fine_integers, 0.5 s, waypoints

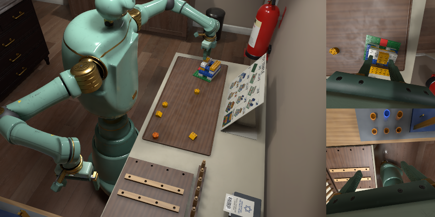R 158 -562 225, 0 0 -100, -99 -17 0, 110. L 448 501 140, 1 1 -100, 31 95 1, 44. Base. Camera 546 -927 1091, -18 68 -72, 96 28 2
15778,-56207,22544,-24035,20207,-50,11000,44794,50125,13972,4894,30995,178,4360,0,0,0

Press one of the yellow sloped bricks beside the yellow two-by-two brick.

15768,-56241,22519,-24033,20204,-49,11000,40919,39781,14310,3703,31158,121,4360,-2,1,1
